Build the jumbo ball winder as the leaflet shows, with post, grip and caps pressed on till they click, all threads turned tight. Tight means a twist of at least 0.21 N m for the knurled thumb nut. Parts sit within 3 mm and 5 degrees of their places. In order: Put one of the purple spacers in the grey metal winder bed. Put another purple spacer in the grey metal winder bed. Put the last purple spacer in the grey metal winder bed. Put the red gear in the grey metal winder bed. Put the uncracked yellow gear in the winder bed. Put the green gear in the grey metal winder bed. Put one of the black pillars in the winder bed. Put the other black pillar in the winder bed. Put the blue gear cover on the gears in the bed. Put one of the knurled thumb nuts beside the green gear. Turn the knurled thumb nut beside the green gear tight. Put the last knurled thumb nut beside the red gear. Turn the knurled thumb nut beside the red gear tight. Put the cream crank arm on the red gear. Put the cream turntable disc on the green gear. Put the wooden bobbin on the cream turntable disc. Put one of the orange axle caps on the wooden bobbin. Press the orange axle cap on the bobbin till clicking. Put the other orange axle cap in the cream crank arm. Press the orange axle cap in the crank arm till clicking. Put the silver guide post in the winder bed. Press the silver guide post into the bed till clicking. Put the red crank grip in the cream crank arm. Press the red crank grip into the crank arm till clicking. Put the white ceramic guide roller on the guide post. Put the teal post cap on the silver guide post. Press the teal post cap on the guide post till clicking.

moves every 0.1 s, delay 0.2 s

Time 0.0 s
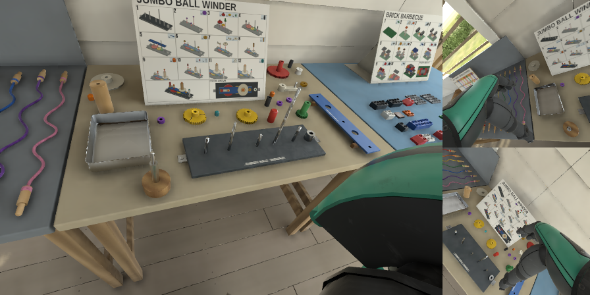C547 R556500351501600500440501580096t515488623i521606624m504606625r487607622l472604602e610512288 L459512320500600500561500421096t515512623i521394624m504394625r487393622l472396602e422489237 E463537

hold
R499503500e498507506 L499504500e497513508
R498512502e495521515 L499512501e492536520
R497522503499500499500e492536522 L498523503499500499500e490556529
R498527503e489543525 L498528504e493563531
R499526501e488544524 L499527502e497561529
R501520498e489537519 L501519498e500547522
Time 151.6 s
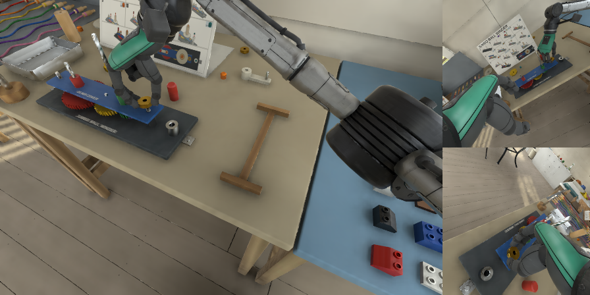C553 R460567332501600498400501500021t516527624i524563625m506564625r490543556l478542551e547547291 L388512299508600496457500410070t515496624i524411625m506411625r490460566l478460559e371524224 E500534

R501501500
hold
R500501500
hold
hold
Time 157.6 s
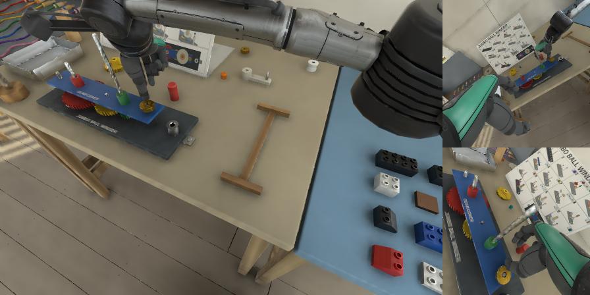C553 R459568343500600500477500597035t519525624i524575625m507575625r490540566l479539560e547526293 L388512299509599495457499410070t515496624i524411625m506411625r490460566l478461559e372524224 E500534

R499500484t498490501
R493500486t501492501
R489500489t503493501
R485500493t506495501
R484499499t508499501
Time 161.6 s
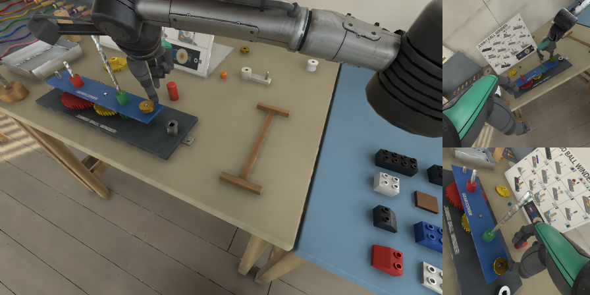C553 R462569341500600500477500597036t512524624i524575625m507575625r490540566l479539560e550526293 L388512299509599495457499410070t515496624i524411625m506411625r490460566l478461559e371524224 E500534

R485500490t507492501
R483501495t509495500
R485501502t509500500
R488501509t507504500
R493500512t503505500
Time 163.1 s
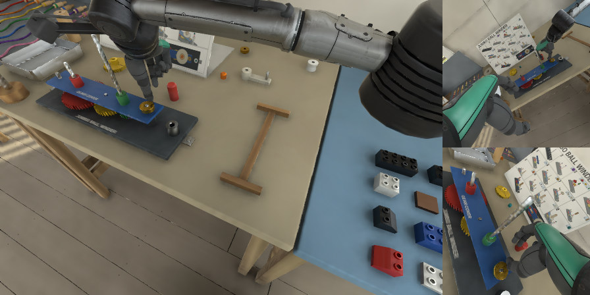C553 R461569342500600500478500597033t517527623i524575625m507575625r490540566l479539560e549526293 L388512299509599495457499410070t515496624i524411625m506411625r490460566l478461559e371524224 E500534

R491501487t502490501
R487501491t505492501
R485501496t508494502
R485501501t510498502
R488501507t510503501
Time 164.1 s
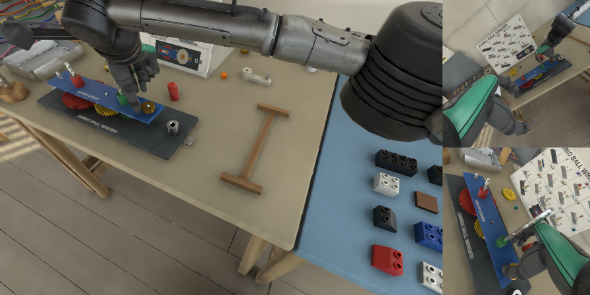C553 R454569339500600499477501597049t520512625i524575625m507575625r490540566l479539560e543527292 L388512299509600495457499410070t515496624i524411625m506411625r490460566l478461559e372524224 E500534

R517500503t493503500e517497502
R516499496t493498500m500499500
R513499490t493495501
R507500485i500499500
R502500482t497491501m500499500
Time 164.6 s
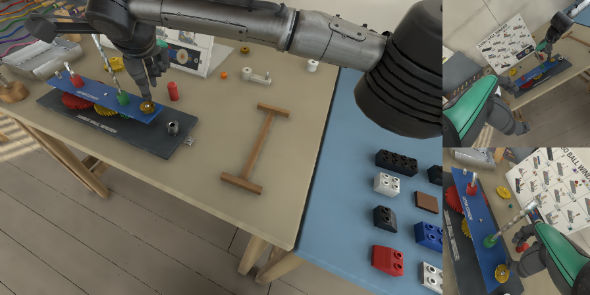C553 R460569342500600500478500597035t517526624i524575625m507575625r490540566l479539560e548526293 L388512299509599495457499410070t515496624i524411625m506411625r490460566l478461559e372524224 E500534

R496500483t501493501i500498500m500498500
R491500484t504490502i500498500
R490501484t506488502
R493502482t508486503
R497504486500490500500t510487502
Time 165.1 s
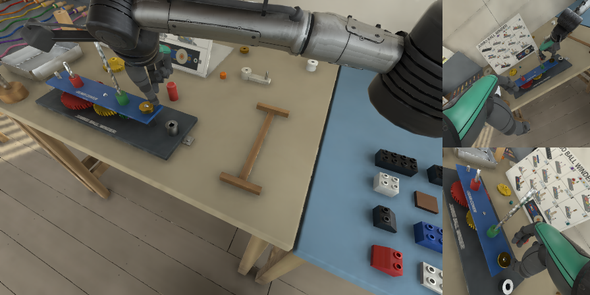C553 R461569337500600500478500597029t507530622i524573625m506573625r490540566l479539560e550526293 L388512299508600495457499410070t515496624i524411625m506411625r490460566l478460559e371524224 E500534

R499505492500473500500t510489502
R501501499500459500500t502501500e527507500
R502499500500453500500t499505500
R501498500500451501500t497506499
R500499500499451501500t498504499
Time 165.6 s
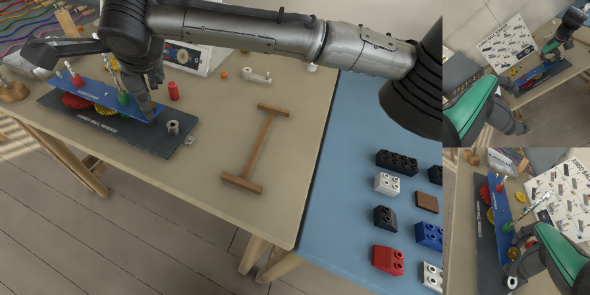C553 R460570332501600500448501586044t518514625i524573625m506573625r490540566l479539560e556528293 L388512299509599495457499410070t515496624i524411625m506411625r490460566l478461559e372524224 E500534

R500499501499452501500
R499499501500452501500
R500500500500462501500t500504500i500495500m500495500
hold
R500499500500496500500t500504500i500495500m500495500
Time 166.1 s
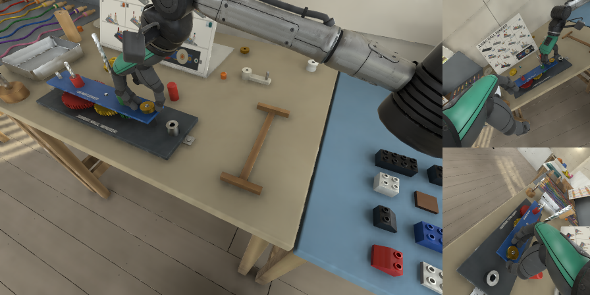C553 R460570332501600500402501519037t515521624i524573625m506573625r490540566l479539560e558535293 L388512299508600495457499410070t515496624i524411625m506411625r490460566l478461559e371524224 E500534

R500499500500503500500t500504500i500495500m500495500
R500500500500503500500i500495500m500495500
R500500500500503500500t500499500i500495500m500495500
R500500500500509500500t499500500i500499500m500499500e507495500
R501500500500519500500t501509498i499496499m500496498r500500499l500500499
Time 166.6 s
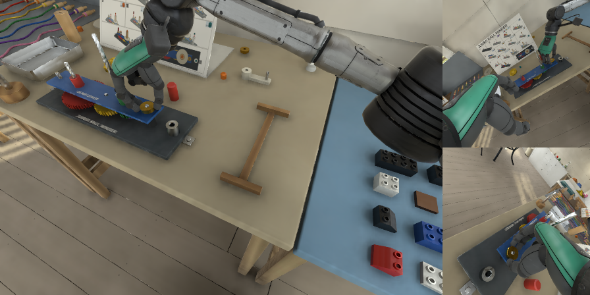C553 R460570332500600500400500504025t515525624i524565626m506565626r490540566l479539560e555536293 L388512299508600495457499410070t515496624i524411625m506411625r490460566l478461559e371524224 E500534

R501499500500527500500t502519495i499493497m499493496r500500497l500500497
R501499500500530500500t503524493i498489496m499490495
R500499499501524500500t503515497i499492498m500494498r500500497
R500499499501513500500t504515496i498492497r500500497l501501498
Rt506514496l501501498
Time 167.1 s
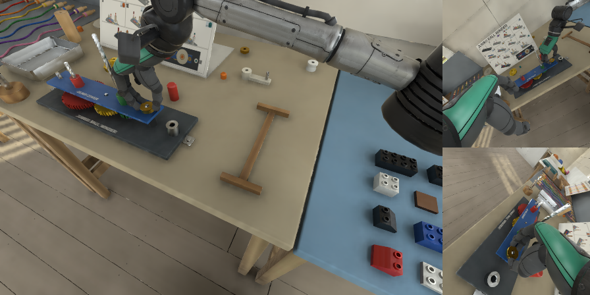C553 R460570332500600499407501537020t513528624i524564625m506562624r490540564l479539557e560533293 L388512299508599495457499410070t515496624i524411625m506411625r490460566l478461559e371524224 E500534

Rt507517495i498490497m499493497r500500497l501501498
Rt508519494m499492497r500500497l500500498
Rt508520494i498489497m499491497l500500498
Rm500492497r500501497l500500498
R499499499500504500500l500501498
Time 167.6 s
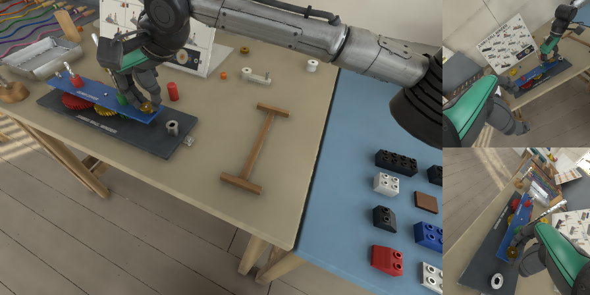C553 R460570332500600500412500547020t512528624i524564625m506562624r490540559l479540554e561532293 L388512299508600495457499410070t515496624i524411625m506411625r490460566l478461559e371524224 E500534

R499499499500511500500
R499499499500518500500e499491500
R499499499500520500500t509521493r499501499l500501499
R499500498500521500500
R499500498500520500500
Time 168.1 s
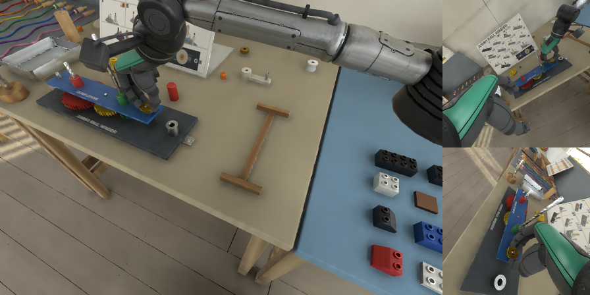C553 R460570332500600500421500561019t512528624i524563625m506562625r490541557l478541552e560531293 L388512299508600495457499410070t515496624i524411625m506411625r490460566l478461559e371524224 E500534

R499500498500516500500t511521493r500502499
R499500499500509500500
hold
hold
R499500498500512499500t513521493i498489496
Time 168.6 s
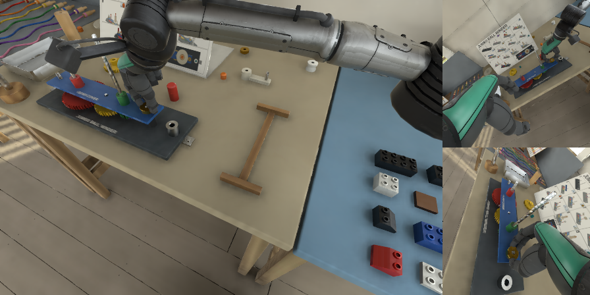C553 R460570332500600500438500578019t511528624i524563625m506562625r490543556l478542551e559529293 L388512299508600495457499410070t515496624i524411625m506411625r490460566l478461559e371524224 E500534

R499500498500524499500e486491500
R498500498500531500500
R498500499500530500500t514521493m499491496
R499500499500520500500
Rt516521493
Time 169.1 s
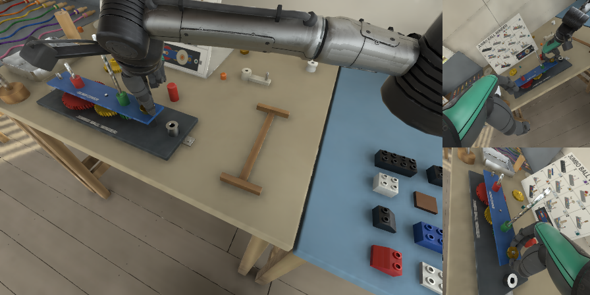C553 R460570332500600500464500593019t510528623i524563625m506563625r490543555l478542551e554526293 L388512299508600495457499410070t515496624i524411625m506411625r490460566l478461559e371524224 E500534

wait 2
Rt509511497i499495498m500495498
R500498499t499500500i500499500m500499500
R510492499500502500500t500499500i500501500m500501500
R523486500e520491500
R539484501500503500500t501499500i499499499m500500499
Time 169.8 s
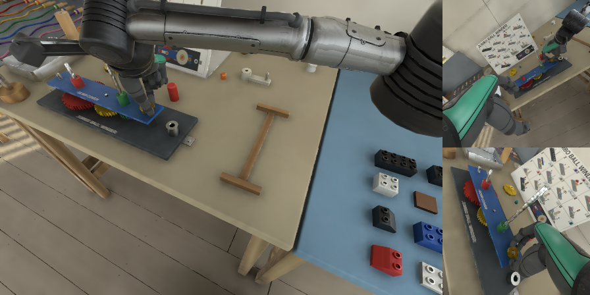C553 R460570332500600500475500597020t510528623i524563625m506563625r490543555l478542551e551526293 L388512299508600495457499410070t515496624i524411625m506411625r490460566l478460559e371524224 E500534

R550486501500503500500t501497500i499502500m500504500r500499501l500499501
R554488501499503500500t503492500i500509500m500510500r500499502
R555489502499503499500t503491501i500510501m500511501r500498506l501498505e549495489
R555489502499503499500t503493501r500499504l501499504
R556488502500503499500i500504500r500498507l501499506
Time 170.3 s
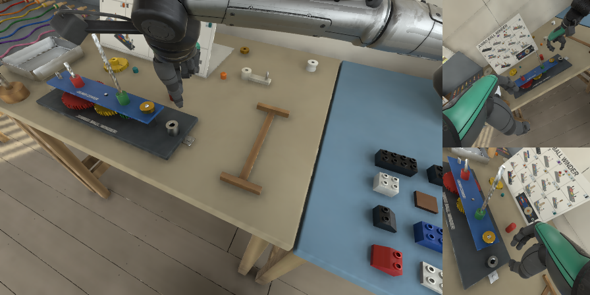C553 R479564332500600500479500598029t511524623i524568625m506568625r490542556l478541551e568523292 L388512299509600495457499410070t515496624i524411625m506411625r490460566l478461559e371524224 E500534

R556489501500503500500r500499505l500499504
R555490501499503500500t501500500i500501500r500499504l500499504
R555490501499503500500r500500502e540498475
R555489502499503499500
R555488502500503499500
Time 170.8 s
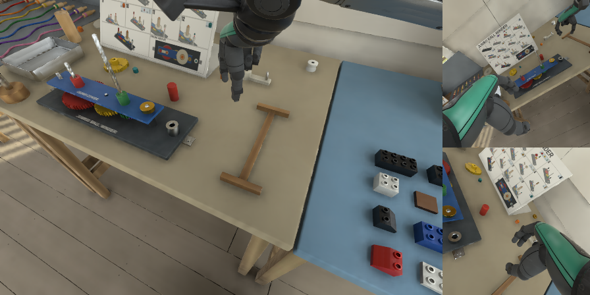C553 R506558333500600500484500599043t514517624i524576625m506576626r490540565l478539559e592523283 L388512299509599495457499410070t515496624i524411625m506411625r490460566l478461559e371524224 E500534

R554490501500503500500
R551492501500503500500
R547494501500503500500
R537499501
R526503501e511499484
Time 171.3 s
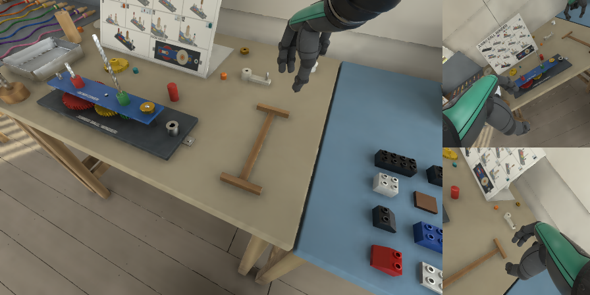C553 R533554335500600501489499599043t515518624i524576625m506576626r490540566l478539560e609524269 L388512299509599495457499410070t515496624i524411625m506411625r490460566l478461559e371524224 E500534

R513504500499501499500e506499492
R505502500
hold
hold
hold
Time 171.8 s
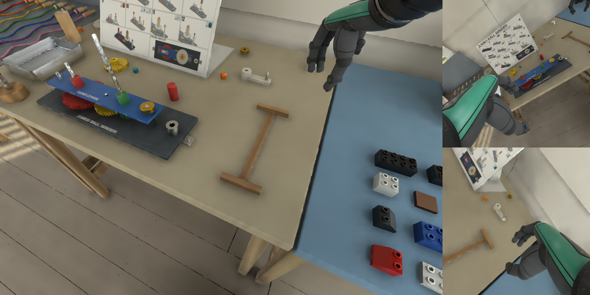C553 R545554335501600500492500600043t515518624i524576625m506576626r490540566l478539560e615524262 L388512299508599495457499410070t515496624i524411625m506411625r490460566l478461559e371524224 E500534

B499502501
B497508502
B495517505
B492526508
B489535511
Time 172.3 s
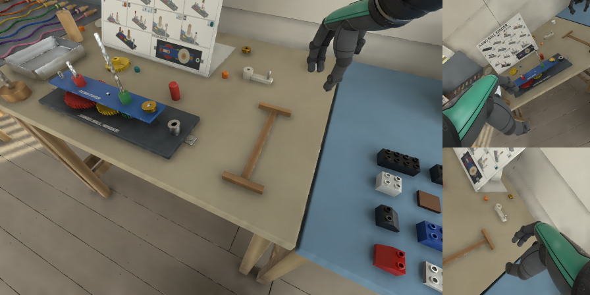C553 R545554335500600500492501600043t515518624i524576625m506576626r490540566l478539560e615524262 L388512299508600495457499410070t515496624i524411625m506411625r490460566l478460559e371524224 E500534

B486542513
B484547514
B482551515
B482554516
B482555517
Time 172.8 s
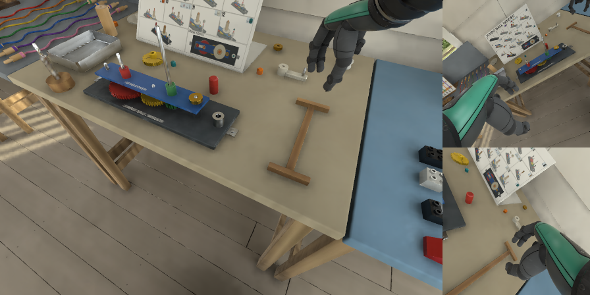C553 R545554335501600500492500600043t515518624i524576625m506576626r490540566l478539560e618524262 L388512299508600495457499410070t515496624i524411625m506411625r490460566l478460559e374524226 E500534

B482554517
B483551516
B484546514
B487540512
B489533510
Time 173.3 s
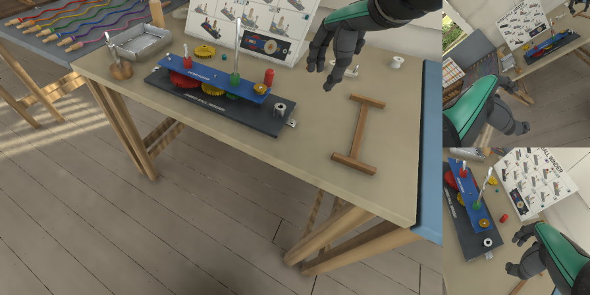C553 R545554335501600500492500600043t515518624i524576625m506576626r490540566l478539560e618524262 L388512299509599495457499410070t515496624i524411625m506411625r490460566l478461559e374524226 E500534

B492525508
B495515504
hold
B503501501
B507500502
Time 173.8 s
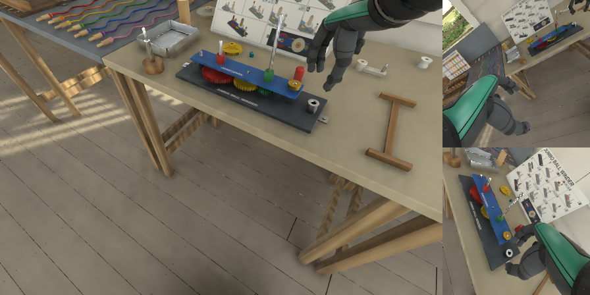C553 R545554335501600500492500600043t515518624i524576625m506576626r490540566l478539560e616524262 L388512299509599495457499410070t515496624i524411625m506411625r490460566l478461559e372524224 E500534

B513499503
B517499504
B522499505
B526499506
B530499507
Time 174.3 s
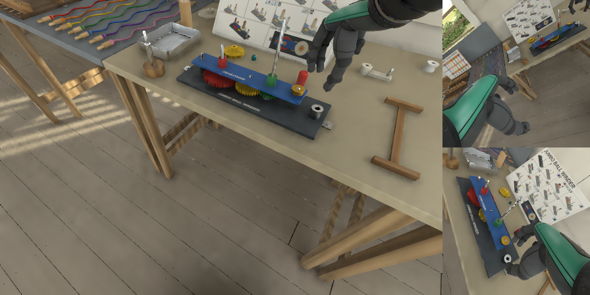C553 R545554335501600500492500600043t515518624i524576625m506576626r490540566l478539560e615524261 L388512299509600495457499410070t515496624i524411625m506411625r490460566l478461559e372524224 E500534

B534499508
B537499508
B539499509
B541499510
B543499510
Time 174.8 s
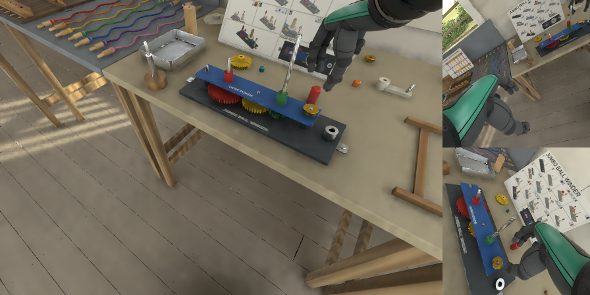C553 R545554335501600500492500600043t515518624i524576625m506576626r490540566l478539560e615524260 L388512299508600495457499410070t515496624i524411625m506411625r490460566l478461559e372524223 E500534

B544499510
B544499510
B544499511
B543499510
B542499510
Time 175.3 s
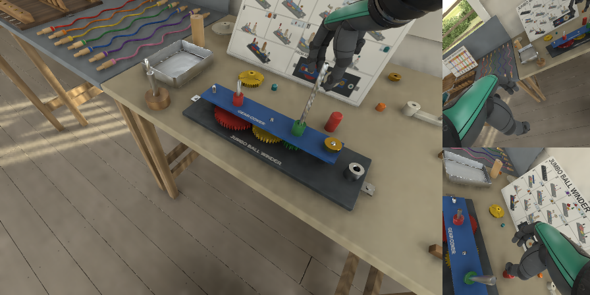C553 R545554335501600500492500600043t515518624i524576625m506576626r490540566l478539560e615524259 L388512299508600495457499410070t515496624i524411625m506411625r490460566l478461559e371524222 E500534

B540499509
B538499509
B534499508
B531499507
B527499506
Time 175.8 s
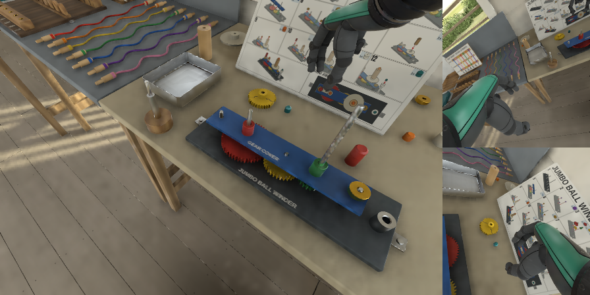C553 R545554335501600500492501600043t515518624i524576625m506576626r490540566l478539560e615524259 L388512299508599495457499410070t515496624i524411625m506411625r490460566l478461559e371524223 E500534

B523499505
B518500505
B514500503
B509500502
hold
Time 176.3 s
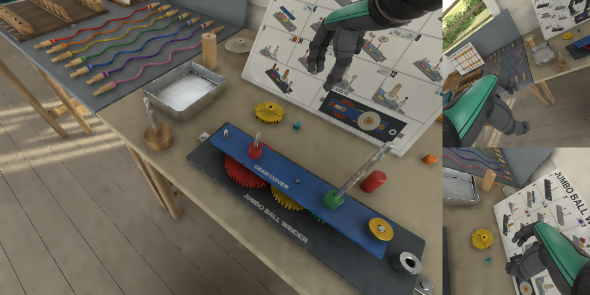C553 R545554335501600499492501600043t515518624i524576625m506576626r490540566l478539560e615524261 L388512299508599495457499410070t515496624i524411625m506411625r490460566l478461559e371524223 E500534

hold
hold
hold
hold
hold
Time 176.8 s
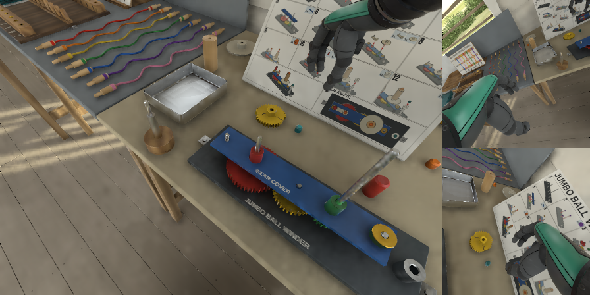C553 R545554335501600500492500600043t515518624i524576625m506576626r490540566l478539560e615524262 L388512299508600495457499410070t515496624i524411625m506411625r490460566l478461559e371524224 E500534

hold
hold
R506495494
R514491488
R525490479
R534493471
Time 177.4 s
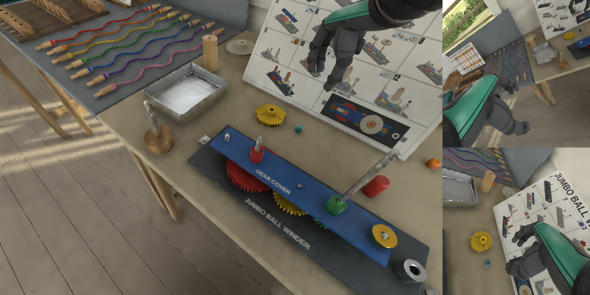C553 R546554334501600500492501600043t515518624i524576625m506576626r490540566l478539560e616524261 L388512299509599495457499410070t515496624i524411625m506411625r490460566l478461559e371524224 E500534

R541496465
R543498462
R544498462
R545498462
R546498463
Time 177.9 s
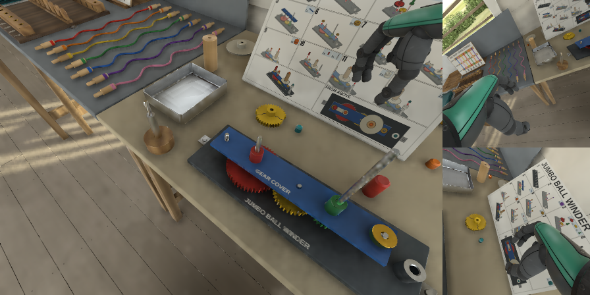C553 R560551322501600500492500600043t515518624i524576625m506576626r490540566l478539560e625526240 L388512299509599495457499410070t515496624i524411625m506411625r490460566l478461559e371524224 E500534

R548498467
R551499475e496510449
R555499484
R557499497
R557499507
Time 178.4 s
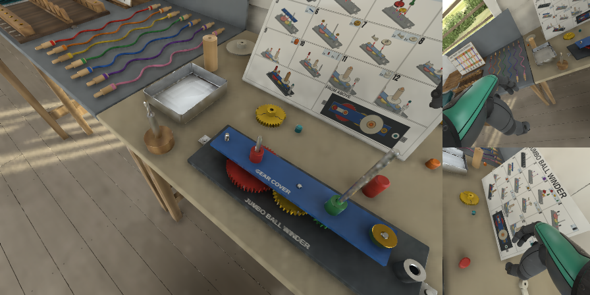C553 R586550304501600500492500600043t515518624i524576625m506576626r490540566l478539560e628529210 L388512299509599495457499410070t515496624i524411625m506411625r490460566l478461559e371524224 E500534

R556498515500500500500
R555499519
R552502524500500500500
R549507528
R540516533
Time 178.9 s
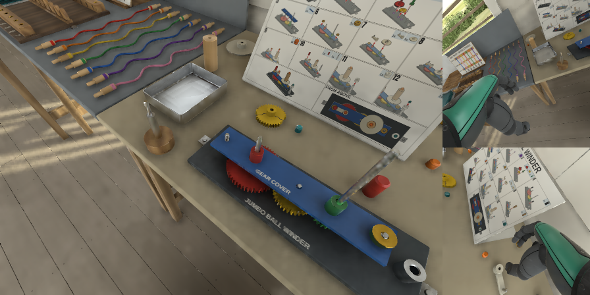C553 R614549307500600499491501600043t515518624i524576625m506576626r490540566l478539560e627530205 L388512299509599495457499410070t515496624i524411625m506411625r490460566l478461559e371524224 E500534

R529527538
R515535540
R505539540
R499538535
R497535529
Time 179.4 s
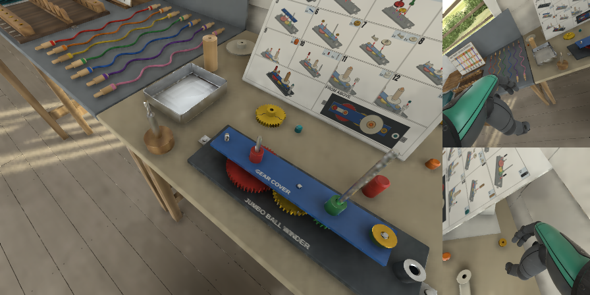C553 R632559324499600499491501600043t515518624i524576625m506576626r490540566l478539560e628528220 L388512299508600495457499410070t515496624i524411625m506411625r490460566l478461559e371524224 E500534

R497529520
R497522512
R498512505
R498504502
hold
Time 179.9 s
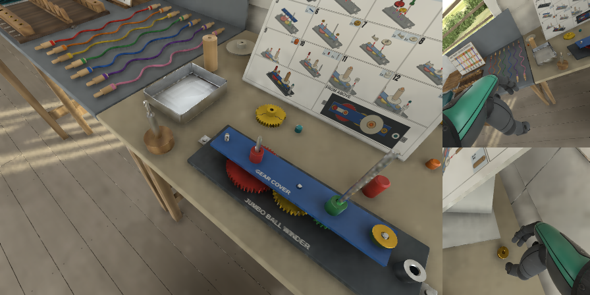C553 R631575337499600499491501600043t515518624i524576625m506576626r490540566l478539560e628529230 L388512299508600495457499410070t515496624i524411625m506411625r490460566l478461559e371524224 E500534

hold
R500500500
hold
R500501500
R495506500
R492512500
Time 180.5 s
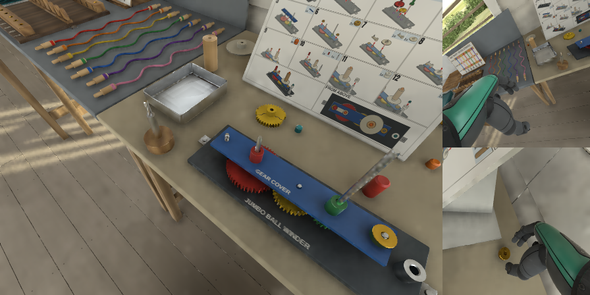C553 R631576338499600499491501600043t515518624i524576625m506576626r490540566l478539560e628530231 L388512299508600495457499410070t515496624i524411625m506411625r490460566l478461559e371524224 E500534

R493514500
R497512499
R500510499
R501507499
R500503500
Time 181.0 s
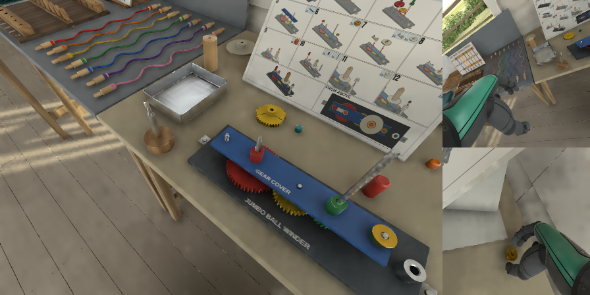C553 R628582338500600499491501600043t515518624i524576625m506576626r490540566l478539560e628530230 L388512299508600495457499410070t515496624i524411625m506411625r490460566l478461559e371524224 E500534

hold
R500500500
R500500500t500503500i500497500m500497500
Rt500505500i500495500m500495500
Rt500505500i500495500m500495500
Rt500505500i500495500m500495500
